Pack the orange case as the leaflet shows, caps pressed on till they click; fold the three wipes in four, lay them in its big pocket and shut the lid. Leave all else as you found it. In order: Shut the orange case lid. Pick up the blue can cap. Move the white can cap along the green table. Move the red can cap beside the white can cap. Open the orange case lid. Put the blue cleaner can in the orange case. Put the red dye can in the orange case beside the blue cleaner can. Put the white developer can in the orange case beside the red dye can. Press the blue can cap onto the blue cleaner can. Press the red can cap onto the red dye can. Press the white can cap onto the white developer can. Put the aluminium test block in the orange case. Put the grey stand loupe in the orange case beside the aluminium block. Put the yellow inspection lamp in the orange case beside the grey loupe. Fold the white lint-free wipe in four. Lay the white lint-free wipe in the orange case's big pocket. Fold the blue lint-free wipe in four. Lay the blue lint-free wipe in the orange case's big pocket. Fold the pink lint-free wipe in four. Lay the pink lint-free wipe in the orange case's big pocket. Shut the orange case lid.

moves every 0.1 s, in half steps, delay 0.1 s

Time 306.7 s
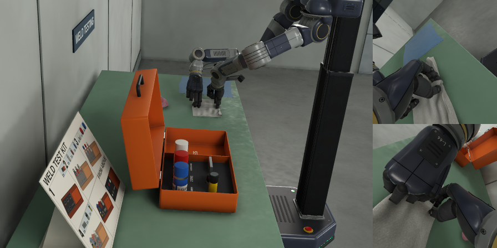C524 R526707779500600500500500400007t515534625i524559625m506553625r490540566l479539560e595659829 L551706781500600500500500400008t514469625i524444626m507446626r490460566l478461559e575619692

Rt500506500i500495500m500495500 Lt501496499m500506499
Rt500506499i499495500m500495499 Lt502486496i498509497m499506497r500500499
Rt500502499i499494500 Lt503476492i496511496m498511494r500500497l501500497
Ri499493499m500498499 Lt504468487i495513494m498514492
Ri500493499 Li496513494m498514492r500500497
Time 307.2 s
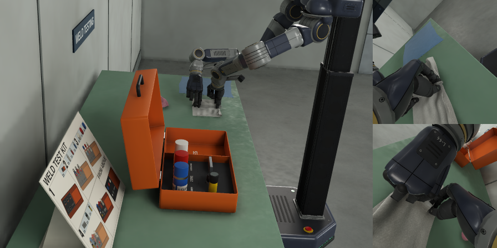C524 R526707779499600500500500400002t515535625i524554626m507550626r490540566l479539560e595659829 L551706780500600500500500400000t513466625i523451625m506451626r490460564l479461558e575619692

Rt501509498i499496498m499496498 Lr500500497l501499498
Rt502519494i498493497m499492496r500500498l500501498 Ll501499498
Rt503527489i496490495m498487493r500500497l501500497 Lr500500497l501499498
Rt503529488i496489495m498486492 Lr500499497l500500498
Rr500500497l501501497 Ll500500498
